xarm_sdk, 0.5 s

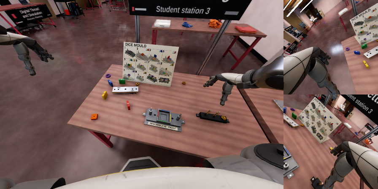R 403 -401 221, 0 0 -100, 100 0 0, 104, tips 9 -10 133, 25 112 135, 7 113 135, -11 113 131. L 552 396 345, 0 0 -100, -100 0 0, 96, tips 9 10 133, 23 -112 135, 5 -92 134, -12 -100 132. Base. Camera 130 -8 581, 64 -7 -76, -10 -99 0
right.set_servo_cartesian([403.2, -400.7, 220.8, -179.9, 0.1, 90.0])
right.set_gripper_position(850)
right.move_thumb(8.8, -10.0, 133.1)
right.move_index(24.9, 112.3, 134.9)
right.move_middle(6.5, 112.7, 135.3)
right.move_ring(-11.4, 113.1, 131.3)
left.set_servo_cartesian([551.9, 396.0, 345.0, 179.9, -0.1, -90.0])
left.set_gripper_position(788)
left.move_thumb(8.7, 10.1, 133.0)
left.move_index(22.6, -112.4, 134.8)
left.move_middle(5.1, -92.1, 134.0)
left.move_ring(-11.7, -99.8, 132.2)
base.move(0.0, 0.0, 0.0)

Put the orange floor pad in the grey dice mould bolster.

right.set_servo_cartesian([403.3, -400.8, 220.8, -179.9, 0.1, 90.0])
left.set_servo_cartesian([551.8, 395.8, 345.1, 179.9, -0.1, -90.0])
left.set_gripper_position(601)
left.move_thumb(8.8, 9.9, 133.1)
left.move_index(17.4, -112.5, 134.8)
left.move_middle(6.8, -46.1, 81.7)
left.move_ring(-11.3, -43.2, 72.2)
base.move(0.0, 0.1, 0.0)
